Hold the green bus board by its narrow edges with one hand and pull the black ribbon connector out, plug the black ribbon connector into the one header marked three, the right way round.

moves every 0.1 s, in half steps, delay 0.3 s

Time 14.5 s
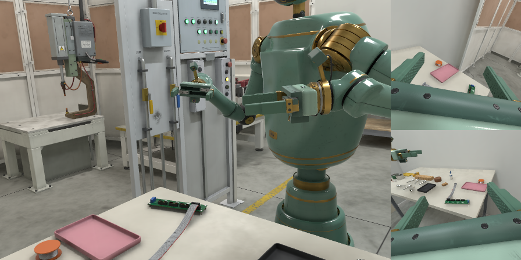C513 R495537539480508402403488519110e555572628 L523526423401507510510500599110e647541432

hold
R500506500e496498512 L500506500e498512503
R500520500e488500533 L500520500e492536511
R497536500e483510542 L497534500e486558515
R497546500e484518541 L497546500e487566518
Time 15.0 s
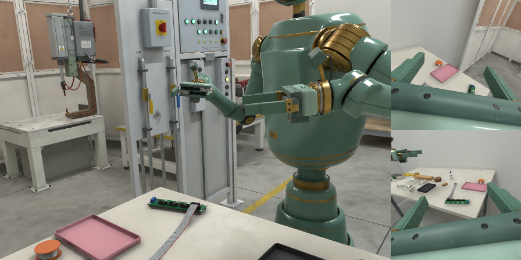C513 R495538539480508402402488519110e554572629 L523527423401507510510500599110e647542432

R500552500e488520536 L498554499501500498500e489568522
R503548500e490524530 L502548501e488562519
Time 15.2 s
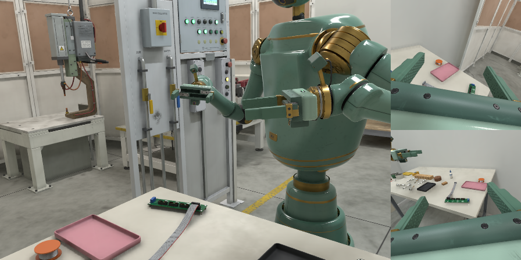C513 R495541539480508402402489519110e554572632 L523530423401507510510500599110e646544433

R502542501500500500500e488526523 L502542501e491554516
R500538500e486526522 L500538500e492554514
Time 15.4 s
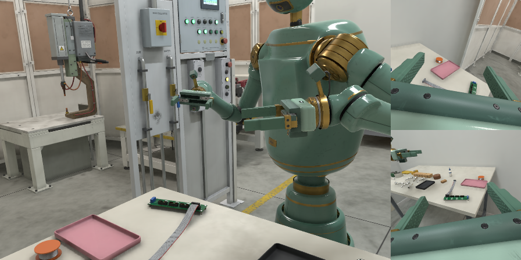C513 R494547539480508402402489519110e552574636 L522535423401507510510500599110e645552435

R500532500e483522522 L502532501499500502500e490552513
R502518501e482516521 L503520502e491544508
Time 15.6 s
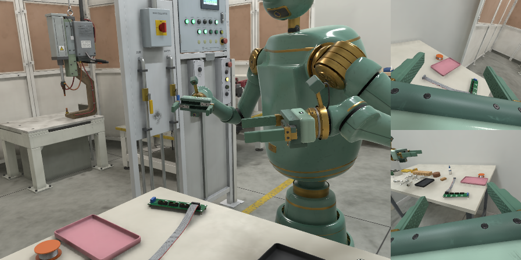C513 R495553539480508402402489519110e550578641 L523542423401508510510499599110e643562438

R504506501e485502516 L502504501e492524504
hold
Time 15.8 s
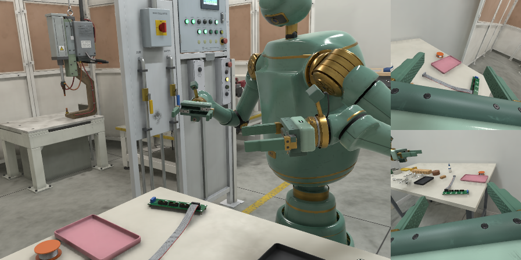C513 R494557539480508402402489519110e548581643 L523546423401507510510500599110e642567440

hold
L503502500
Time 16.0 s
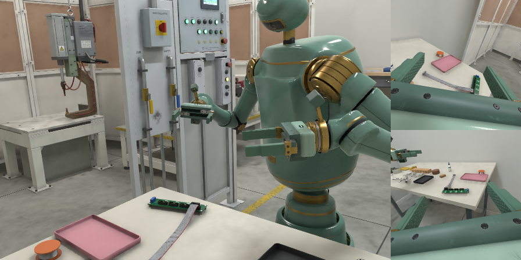C513 R495558539480508402402489519110e547581644 L523547423401507510510500599110e642570440

hold
R499500494503500500500 L499506504500502497500
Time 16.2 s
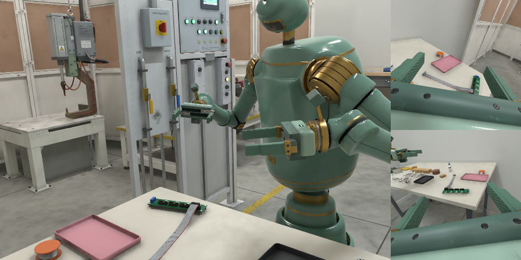C513 R495557539480508402402489519110e546581645 L523546423401507510510500599110e641570440

R499502474511502496500 L498516513499504494500
R499506452519504492492 L496530522497506490493
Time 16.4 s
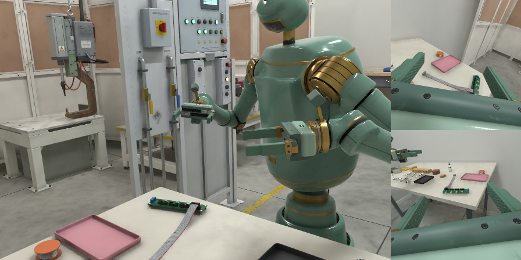C513 R495557539480508402402489519110e546581645 L523546423401507510510500599110e641570440

R499506429527506490500 L493544532496508485500
R498506416531508488486 L491552538496508482490
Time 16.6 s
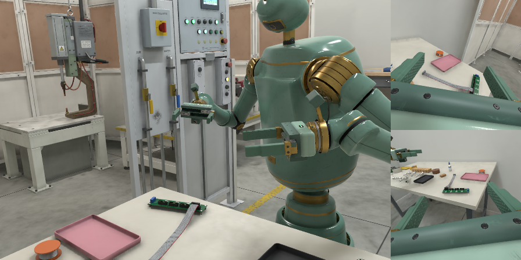C513 R495558538480510403402489519110e546581645 L523547424401508511511500599110e641570440

R497506410532510487500 L490556540496508482500
R499508409534510485487 L489558542496510482490
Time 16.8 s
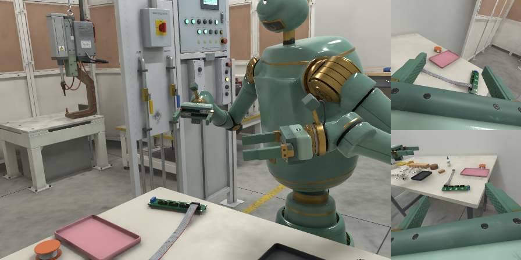C513 R495559531479519404402491520102e540581641 L522551427402513513514501599103e642569440

R500510410535508486500 L489556542496510482500
R502510411534506488487e409444391 L489556542496510482490
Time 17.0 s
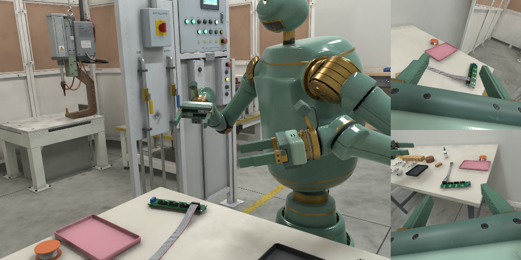C513 R494559522477531408403493522089e530582632 L521557431403520516516501599094e643568438

R503512410532508487500e409416401 L486556542496510482500
R503514412534508485487e421402403 L484556541496510482490
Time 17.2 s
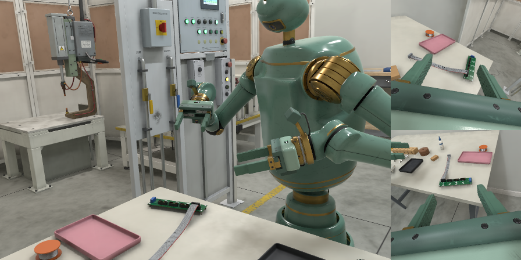C513 R494560511476543413403495524076e519580620 L520564435405526519520502598084e642566437

R502516414535508486500e440400400 L483554540497508480500
R505520414534506488490e457396398 L481554538496508479492
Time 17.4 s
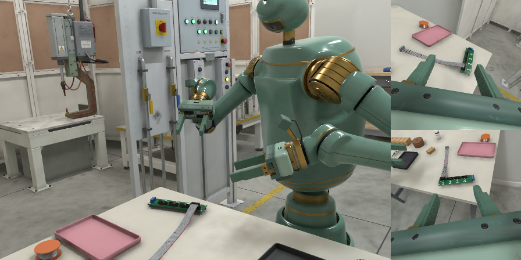C513 R494562502476554419404496526063e509575608 L518570440408532522524502597074e641565435

R507524415532506487500e473396397 L478552536494510481500
R506530419532508487500e490404397 L475552534496510482500
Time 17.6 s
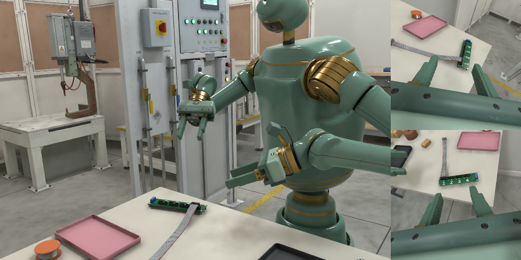C513 R494564490477568430404498530050e497559592 L516578445412541525528501596064e636566430

R506536429532508487500e507418400 L473546530498510483500
R506536442530506487500e519436414 L474538525498508483500
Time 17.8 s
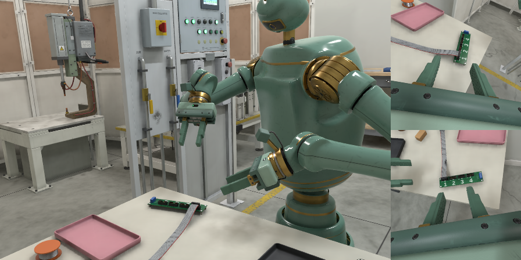C513 R494566483478575437405498531040e495553586 L514582448415546526530502595056e634566429

R508530463520504490500e520456437 L480526517497506488500
R506520482512504494500e515482464 L486514509498504493500
